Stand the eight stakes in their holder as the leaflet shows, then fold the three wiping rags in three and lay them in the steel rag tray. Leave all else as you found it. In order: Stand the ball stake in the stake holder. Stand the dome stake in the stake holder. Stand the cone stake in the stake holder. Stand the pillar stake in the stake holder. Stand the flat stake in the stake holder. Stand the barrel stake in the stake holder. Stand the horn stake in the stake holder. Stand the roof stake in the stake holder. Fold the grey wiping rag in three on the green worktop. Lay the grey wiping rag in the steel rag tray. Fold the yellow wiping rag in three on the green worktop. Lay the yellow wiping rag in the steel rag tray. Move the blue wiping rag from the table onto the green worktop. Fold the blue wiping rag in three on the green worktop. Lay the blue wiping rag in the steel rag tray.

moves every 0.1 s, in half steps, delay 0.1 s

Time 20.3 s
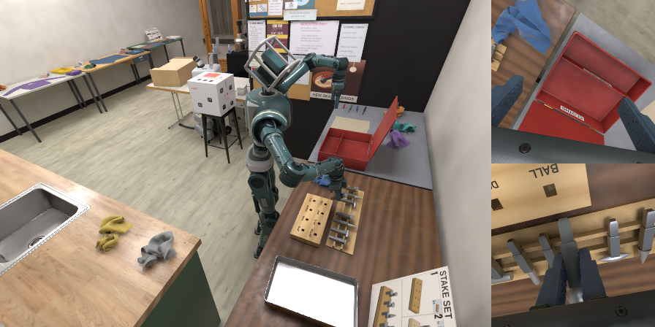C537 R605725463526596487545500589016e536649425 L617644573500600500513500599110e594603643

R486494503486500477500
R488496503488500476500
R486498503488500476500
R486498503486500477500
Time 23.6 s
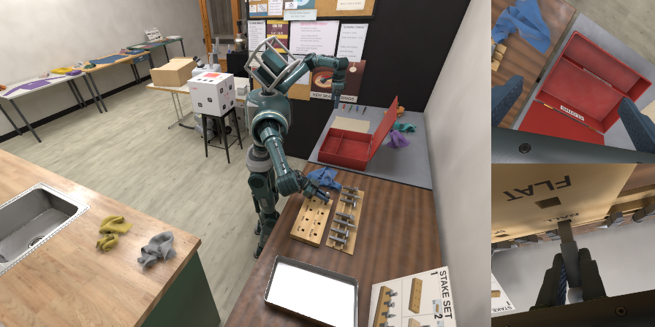C537 R594730466581542459545500589016e532664428 L617644573500600500513500599110e594603643

R500510500
R500508500
R500508500
R500510500
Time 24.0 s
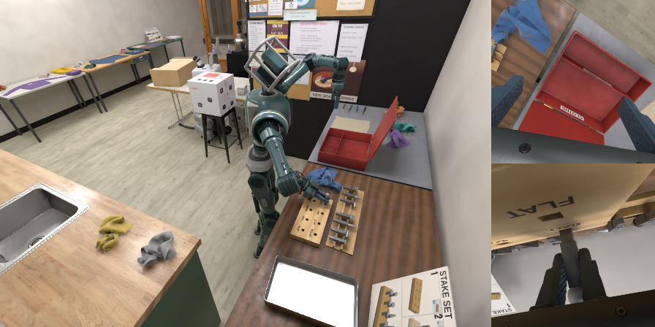C537 R594733466581542459545500589016e533666428 L617644573500600500513500599110e594603643

R500510500
R500508500
R500508500
R500506500
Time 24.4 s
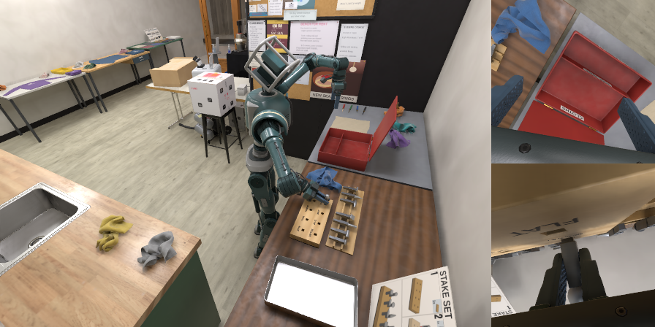C537 R594735466581542459545500589016e534667429 L617644573500600500513500599110e594603643

R500504500
R500502500
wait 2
R500502500500500500522
hold
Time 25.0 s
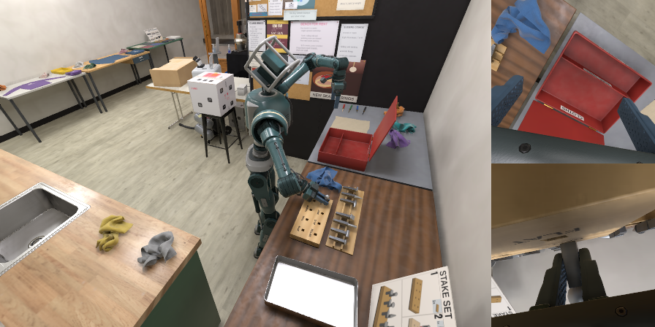C537 R594735466581542459545500589016e534667429 L617644573500600500513500599110e594603643

hold
hold
hold
hold
